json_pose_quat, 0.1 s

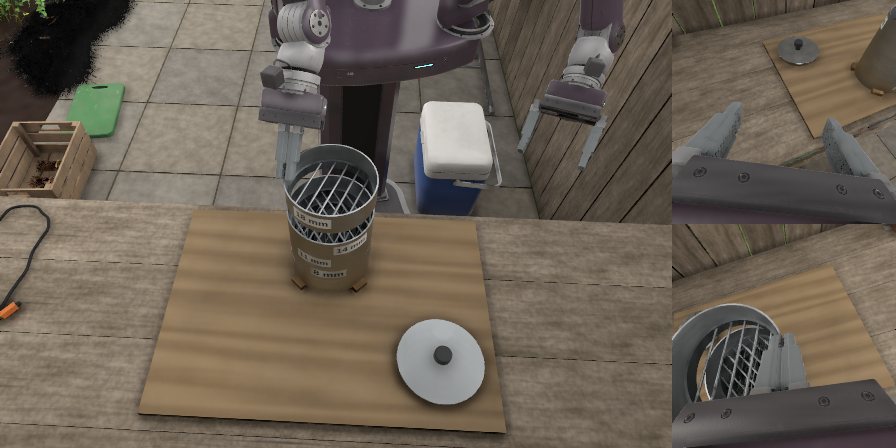R 483 -272 260, 67 -27 -70, -37 -93 0, 4. L 478 206 207, 66 -49 -57, -67 -73 -14, 94. Camera 994 -293 826, -57 11 -81, 19 98 1
{"right": {"position": [0.483, -0.272, 0.260], "rotation": [0.074, 0.905, -0.172, 0.383], "gripper": 0.004}, "left": {"position": [0.478, 0.206, 0.207], "rotation": [0.109, 0.815, -0.349, 0.449], "gripper": 0.094}}

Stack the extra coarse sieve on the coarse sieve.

{"right": {"position": [0.482, -0.272, 0.257], "rotation": [0.074, 0.903, -0.172, 0.387], "gripper": 0.000}, "left": {"rotation": [0.110, 0.815, -0.349, 0.449]}}
